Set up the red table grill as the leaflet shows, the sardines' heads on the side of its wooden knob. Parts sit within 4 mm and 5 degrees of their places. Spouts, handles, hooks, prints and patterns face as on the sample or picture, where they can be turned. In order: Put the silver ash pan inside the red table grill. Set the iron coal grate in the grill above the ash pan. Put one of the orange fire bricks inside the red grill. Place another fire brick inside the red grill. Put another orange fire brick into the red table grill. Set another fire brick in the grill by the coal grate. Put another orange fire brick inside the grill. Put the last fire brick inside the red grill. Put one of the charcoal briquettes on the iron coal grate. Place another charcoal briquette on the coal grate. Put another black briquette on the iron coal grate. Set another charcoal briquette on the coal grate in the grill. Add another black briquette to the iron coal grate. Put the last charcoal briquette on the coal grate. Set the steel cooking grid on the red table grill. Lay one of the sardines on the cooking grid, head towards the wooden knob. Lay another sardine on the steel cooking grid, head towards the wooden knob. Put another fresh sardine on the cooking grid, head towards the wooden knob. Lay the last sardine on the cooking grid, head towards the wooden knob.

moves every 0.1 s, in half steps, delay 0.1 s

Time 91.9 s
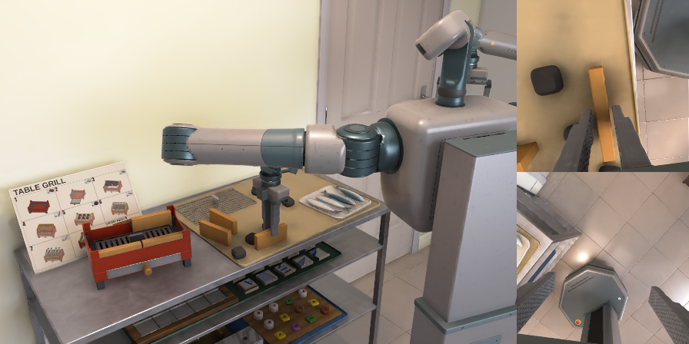C524 R665626649500600500593500464128e746580636 L507704601500600500562500422027e450606545

hold
hold
hold
L500494497
L500480497
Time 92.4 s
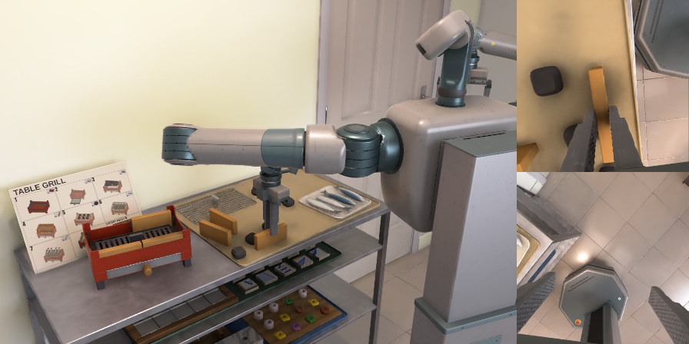C524 R665626649500600500593500464128e746580636 L507704601500600500562500422018e450606545

L499460499
L489432497
L469412494
L431412490501502501500e493466425
L395424486500504503500e492472404
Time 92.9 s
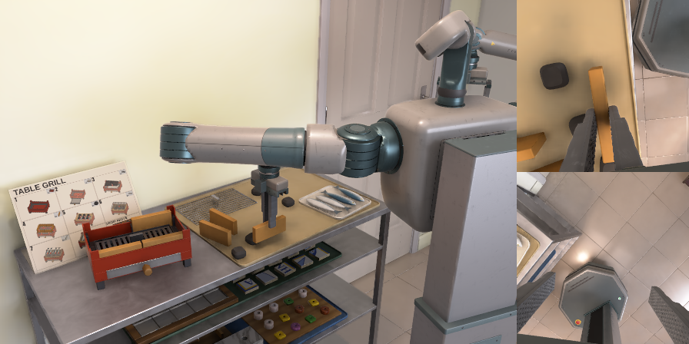C524 R665626649500600500593500464128e746580636 L504693600500600500562500422018e449601537

L369442481499506501500
L356452480497508503500
L352458478499508504500
L352460478497510506500
L352462478497510506500
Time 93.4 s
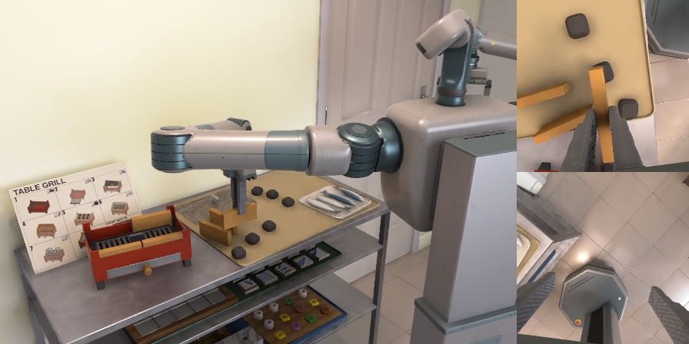C524 R665626648500600500593500464128e746579636 L476681597499600499558500419018e449601517

L352462478497510506500
L350460480497510506500
L349462478499510507500
L349462478499510507500
L349462478497508508500
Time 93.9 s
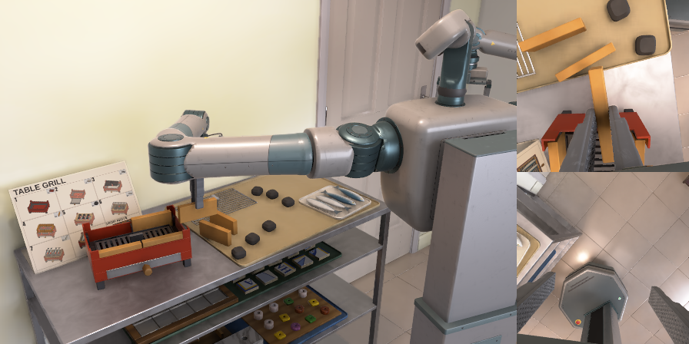C524 R665626649500600500593500464128e746579636 L440673592496600497551500414018e450602509

L350462480496508507500
Re500500500 L350464483496508507500e497484528
L350466483499510507500e496482535
L349466481499510507500e497478542
L350470480499508507500
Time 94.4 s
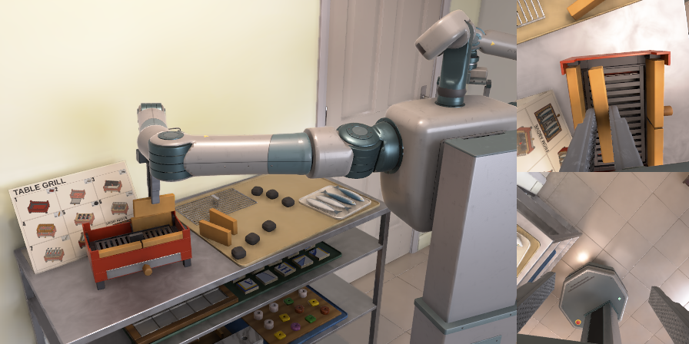C524 R665626649500600500593500464128e746579636 L411667589493600496546500411018e450599513

L354476481499506507500
L376490486
L404504488497504506500
L442514493
L475520497
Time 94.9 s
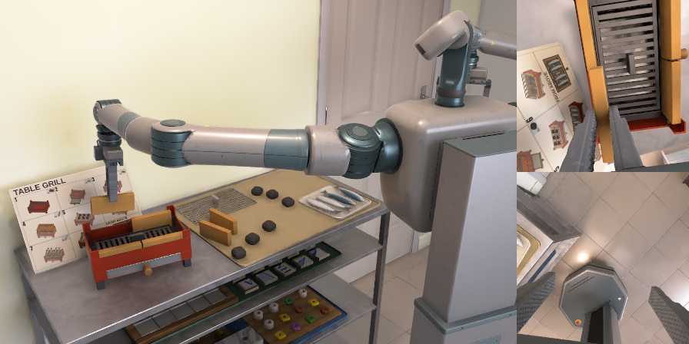C524 R665626649501600500593500464128e746579636 L384665585491600496543500410018e449597526

L494514500500500503500
hold
hold
hold
hold
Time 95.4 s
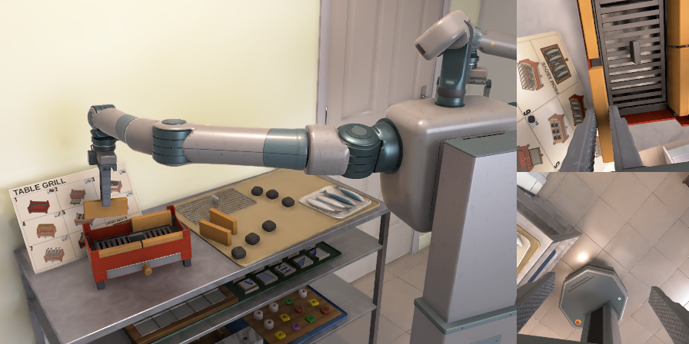C524 R665626649501600500593499464128e746579636 L382668585490599496542500409018e449598527

hold
hold
L506494500
L507494499
hold
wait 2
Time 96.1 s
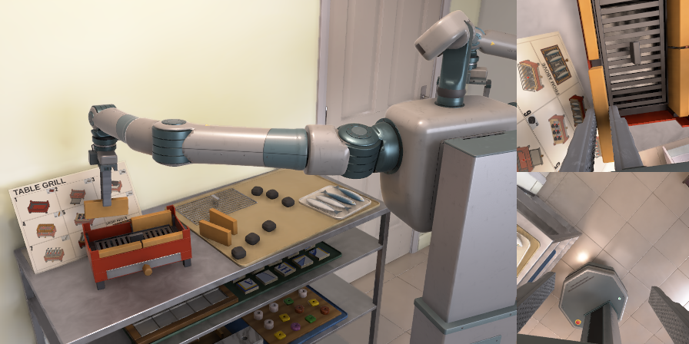C524 R665626648501600500593499464128e746579636 L383668585490599495542500409018e449598527

L503512500
L501530499
L503546497
L503550497
L503546497
L504536499
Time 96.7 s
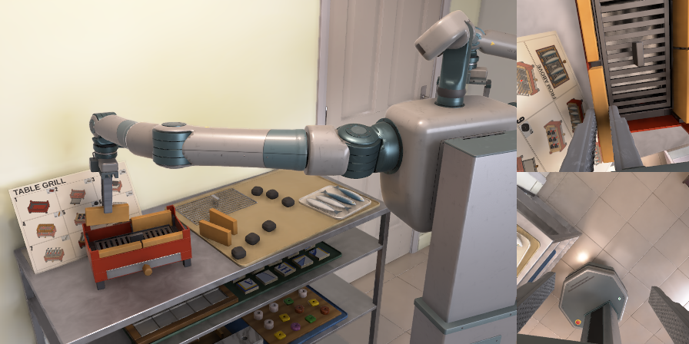C524 R665626649501600500593499464128e746579636 L382676585490599495542500409018e449601527

L507520501
L510508504
L508502506
L506504506
L501508504503500494500
